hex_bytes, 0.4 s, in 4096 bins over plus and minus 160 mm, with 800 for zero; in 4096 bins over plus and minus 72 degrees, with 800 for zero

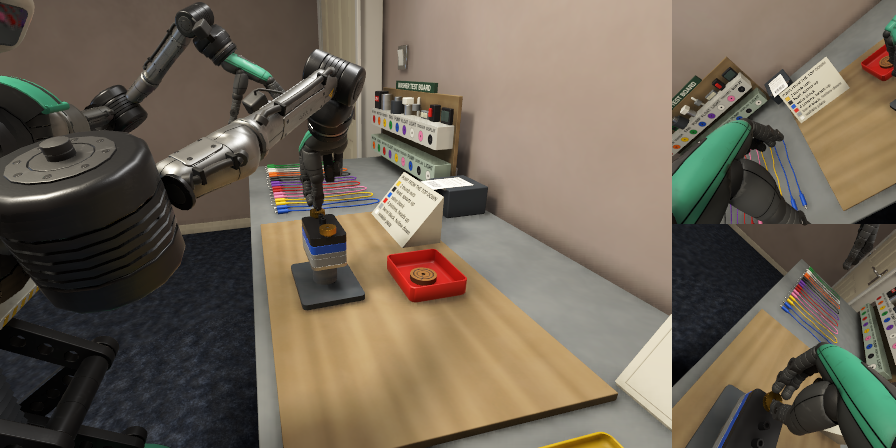R -41 207 605, 1 100 0, -25 1 97, 7, tips 15 36 124, 23 58 125, 7 58 125, -10 40 66, -22 39 59. L -171 97 845, 0 100 0, -98 0 -22, 96, tips 15 12 123, 21 -106 124, 4 -106 125, -12 -107 122, -28 -104 102. Camera 1165, -1 39 92, 100 3 0

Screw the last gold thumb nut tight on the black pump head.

8117FC8497F5801481ED4800800800800800800800800800800800800800800800800800800800800800000800800800800800800800800800800800800800800800
